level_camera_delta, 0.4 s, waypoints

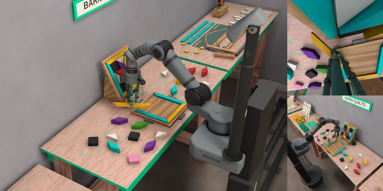R -67 1298 1882, -1 99 -10, 6 10 99, 35. Base. Camera 1377, 0 55 83, 100 0 0

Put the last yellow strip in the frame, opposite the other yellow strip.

R533500538503448500495 B500500500
